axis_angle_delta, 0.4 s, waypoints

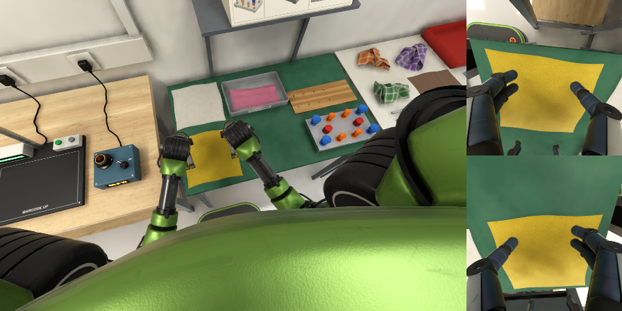R 421 -100 868, -1 0 -100, -100 0 1, 84, tips 0 -51 146, 12 50 146, -12 50 147. L 422 97 867, -1 0 -100, 100 1 -1, 83, tips 0 51 146, 12 -50 147, -12 -49 147. Base. Head -15 69. Camera 86 -14 1630, 35 -9 -93, -26 -97 0

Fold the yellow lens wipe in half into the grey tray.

right position: 0.0 0.1 -0.5; gripper: 8.7; thumb: 0.0 0.0 0.0; index: 0.0 0.2 0.0; middle: 0.0 0.2 0.0
left position: 0.0 0.1 -0.5; gripper: 8.7; thumb: 0.0 0.2 0.0; index: 0.0 -0.2 0.0; middle: 0.0 -0.2 0.0
base: 0.0 0.0 0.0
